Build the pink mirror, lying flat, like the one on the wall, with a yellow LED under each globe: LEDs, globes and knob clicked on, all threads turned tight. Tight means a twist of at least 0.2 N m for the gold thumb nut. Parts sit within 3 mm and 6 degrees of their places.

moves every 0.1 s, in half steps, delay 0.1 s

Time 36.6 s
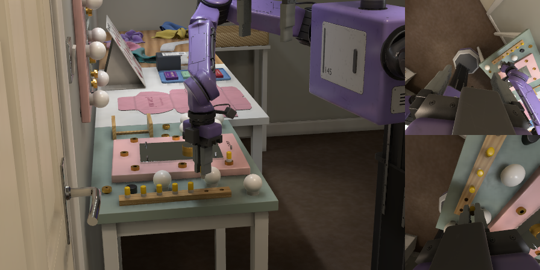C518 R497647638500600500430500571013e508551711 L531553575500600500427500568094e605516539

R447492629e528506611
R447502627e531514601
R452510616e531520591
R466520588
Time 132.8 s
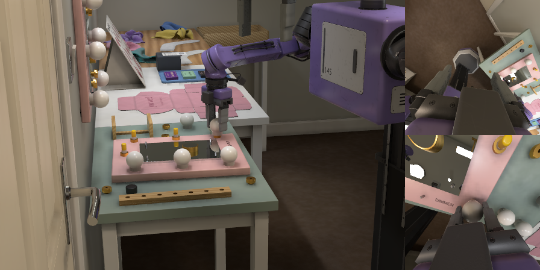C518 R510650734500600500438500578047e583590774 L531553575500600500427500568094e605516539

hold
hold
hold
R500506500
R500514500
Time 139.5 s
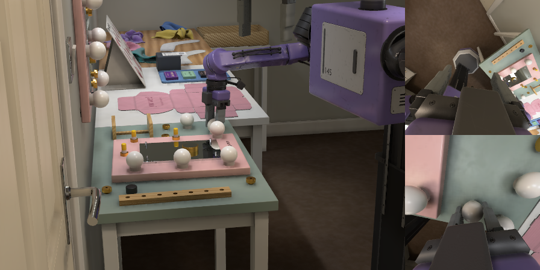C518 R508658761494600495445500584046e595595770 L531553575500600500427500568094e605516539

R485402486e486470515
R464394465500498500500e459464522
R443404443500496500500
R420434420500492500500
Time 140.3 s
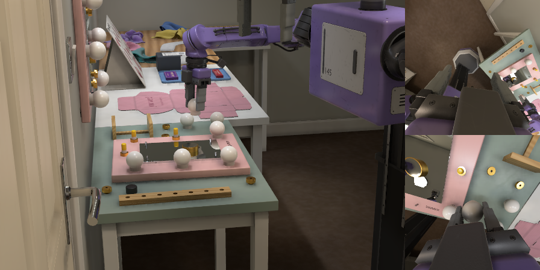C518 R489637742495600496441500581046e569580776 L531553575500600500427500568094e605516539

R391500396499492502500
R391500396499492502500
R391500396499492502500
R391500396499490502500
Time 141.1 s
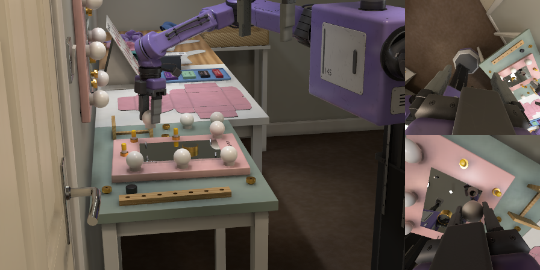C518 R455637709495600495433500574046e527559755 L531553575500600500427500568094e605516539

R403514408499492502500
R426526428499494502500
R452532454
R475526479
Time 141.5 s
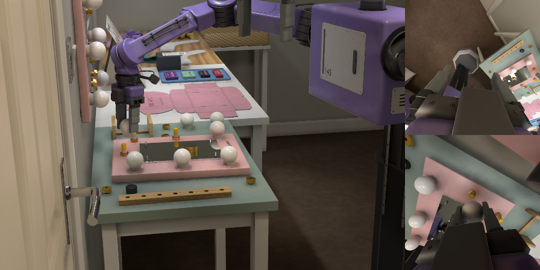C518 R443639697495600495430500572046e516558741 L531553575500600500427500568094e605516539

R489516495
hold
hold
hold
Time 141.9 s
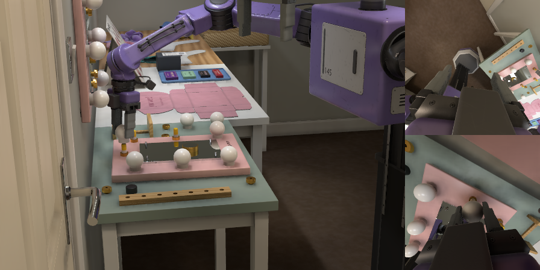C518 R441642695494600495430500572046e514560737 L531553575500600500427500568094e605516539

hold
R500500500
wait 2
R500512500
R498524499
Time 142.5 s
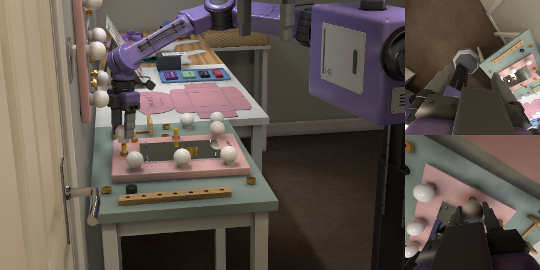C518 R441642695494600495430500572046e514560737 L531553575500600500427500568094e605516539

R500534500
R498534499
R500530500
R500524500
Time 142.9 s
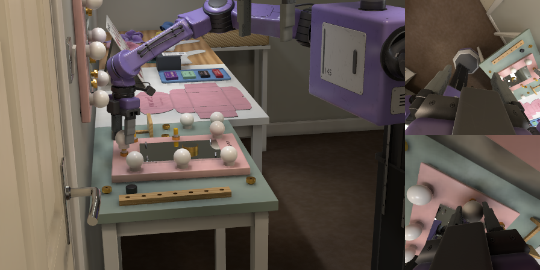C518 R441647695495600495430500572046e513562735 L531553575500600500427500568094e605516539

R501516498
R501514498
R501512498
R500512500
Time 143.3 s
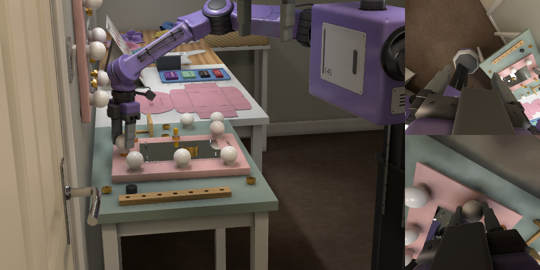C518 R441650695494600495430500572046e512563735 L531553575500600500427500568094e605516539

hold
hold
hold
hold
R500508500e503512505
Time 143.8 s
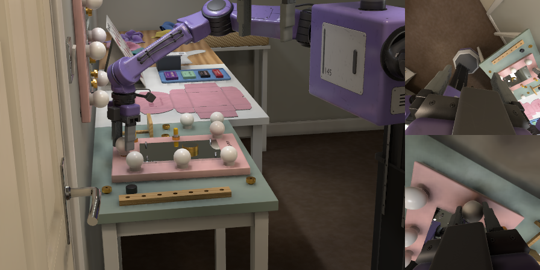C518 R441651695494600495430500572046e512563734 L531553575500600500427500568094e605516539

R500518500e500514500
R502528501
R500530500
R502538501
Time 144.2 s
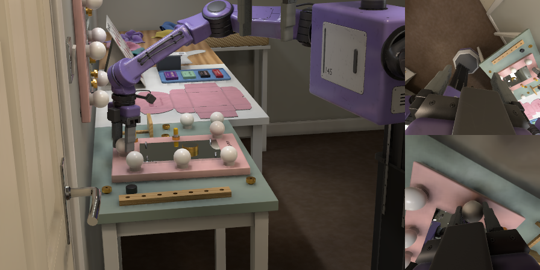C518 R441652695493600494430499572046e512565734 L532553575500600500427500568094e605516539

R501542502
R502542501
hold
hold
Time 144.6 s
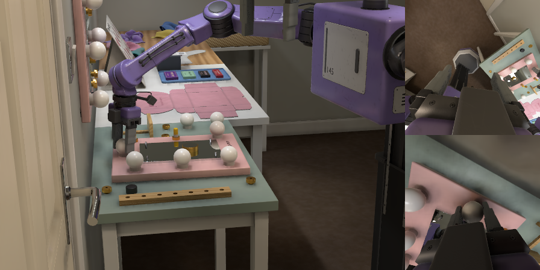C518 R441653695493600495431499572047e512565734 L532553575499600500427499568094e605516539

hold
hold
R501514502
R501500502
R502496501
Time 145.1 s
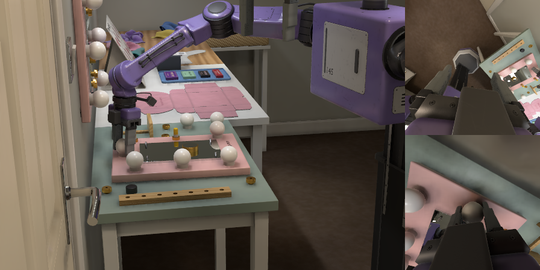C518 R441653695493600495431499572046e512566734 L532553575500600500427499568094e605516539

R502496501
hold
hold
hold
R500500500500500500500
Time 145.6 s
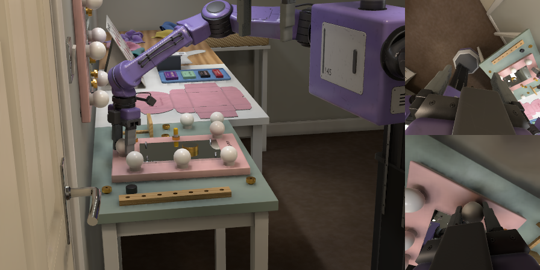C518 R441653695494600495430499572046e512565734 L531553575500600500427500568094e605516539

hold
hold
hold
R502500501500500500515
hold
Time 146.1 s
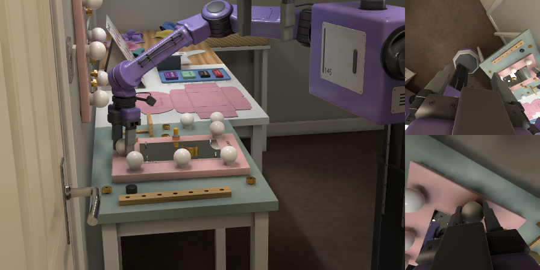C518 R441653695493600495430499572047e512565734 L531553575500600500427500568094e605516539

hold
R500500500
R500498500
R500482500499500498500
R500462500
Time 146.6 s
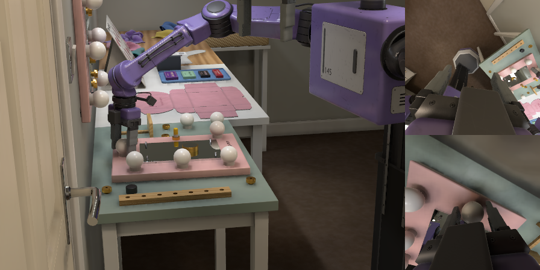C518 R441653695494600495430499572061e512565734 L531553575500600500427500568094e605516539

R503428505
R509402513500500500504
R520388534e535458555
R533390561501504498500
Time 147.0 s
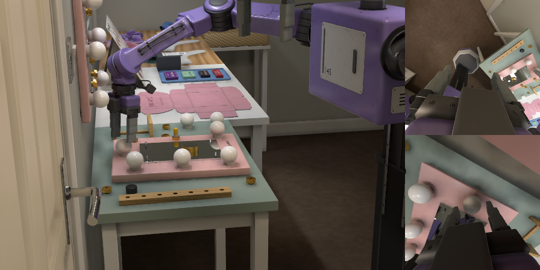C518 R442640697494600495430500572065e515559739 L531553575500600500427500568094e605516539

R548418592501506496500
R561450614501508496500
R569478628501510496500
R572494633503510497500
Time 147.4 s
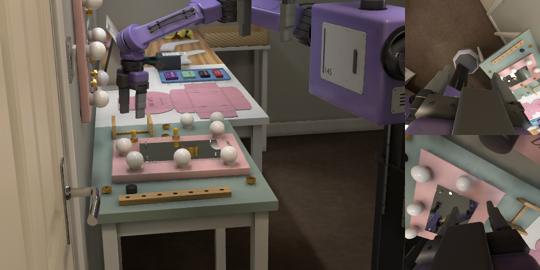C518 R448630710495600495433500574065e522556749 L531553575500600500427500568094e605516539

R573500636503510495500
R574502634503508495500
R574502634503508495500
R573502636503508495500
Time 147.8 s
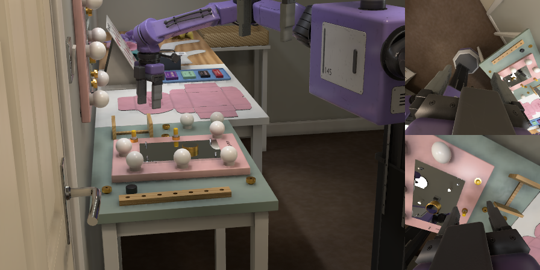C518 R459629731496600497436500577065e536561763 L531553575500600500427500568094e605516539

R573502636503510495500
R575502636503510497500
R575504636503510497500
R575506638503510497500e584558520
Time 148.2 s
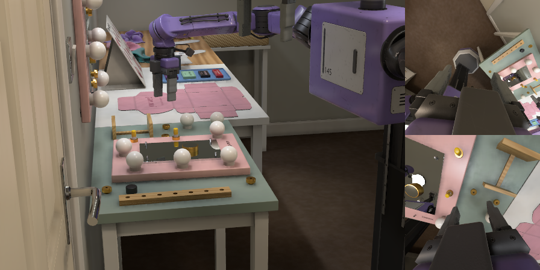C518 R470629752497600498440500580065e552572772 L531553575500600500427500568094e605516539

R572518633503510495500e577550513
R569536628503510495500
R557566604503508495500
R541592577
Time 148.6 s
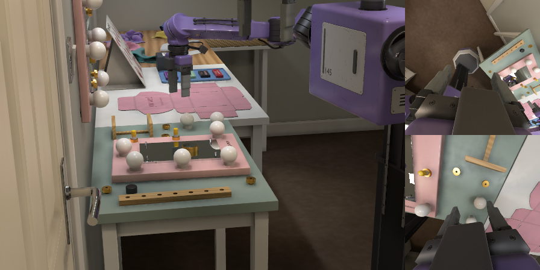C518 R482633775499600499445501584065e566582775 L531553575500600500427500568094e605516539

R525596546
R512582524
R506554510502500501500
R503528503
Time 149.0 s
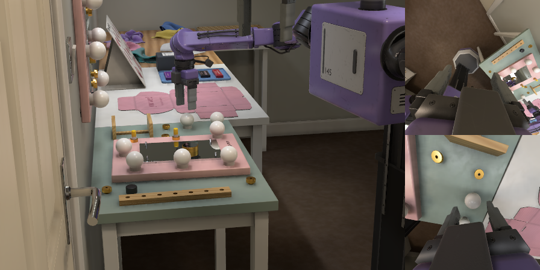C518 R485646780501600499446501584065e568584775 L531553575500600500427500568094e605516539

hold
hold
hold
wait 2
R500512500
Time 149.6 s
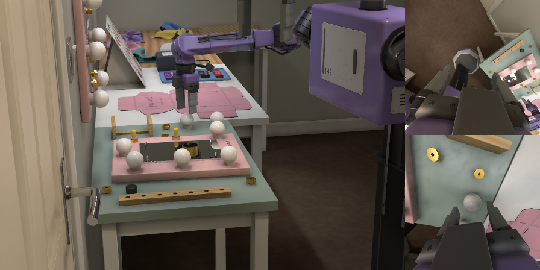C518 R485648781500600500446500584065e569585775 L531553575500600500427500568094e605516539

R500524500
R500540500
R500550500e495508497
R500548500
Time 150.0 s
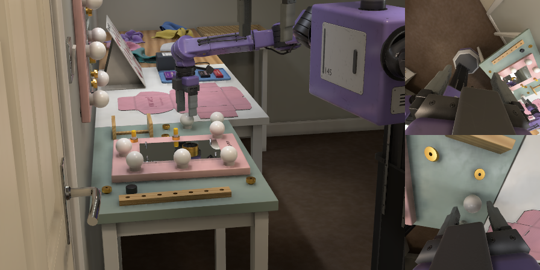C518 R485652781500600500446500584065e568585775 L531553575500600500427500568094e605516539

R501540498
R500526500
hold
hold
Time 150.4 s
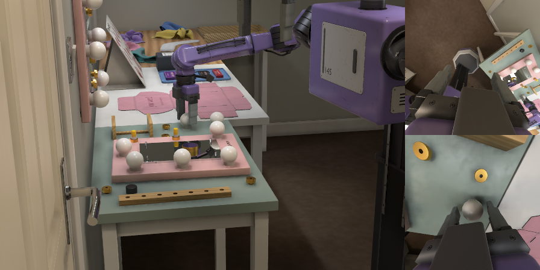C518 R485658780500600500446500584065e567586774 L531553575500600500427500568094e605516539

R500500500500500500460
R500500500500500500460
R500500500500500500460
R500500500500500500490
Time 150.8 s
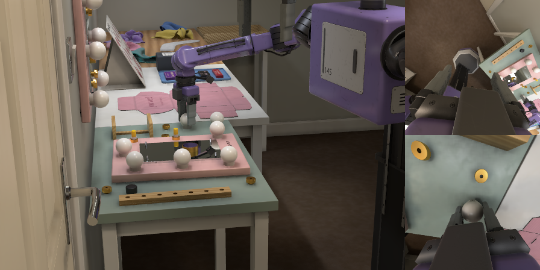C518 R485659781500600500446500584046e567586774 L531553575500600500427500568094e605516539

R500500500500500500490
R500500500500500500490
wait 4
R501484498
R501464498
R500434494
R498412485
